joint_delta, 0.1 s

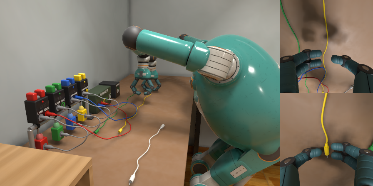R joints 101 91 -80 124 84 -81 57, 437 -327 11, 2 -15 -99, 100 3 1, 19, tips 0 -18 130, 12 18 131, -12 18 131. L joints 135 25 -95 90 107 -81 89, 434 -71 58, 0 15 -99, -100 0 0, 19, tips 0 19 130, 12 -18 131, -12 -18 131. Torso joints 346. Base. Camera 150 1046 414, 25 -93 -29, -97 -26 0

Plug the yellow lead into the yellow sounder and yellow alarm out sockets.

R514496470497491517504501t500499500i500500500m500501500 L502501501500501498500501t500500500i500500500m500500500 T498 B500500500
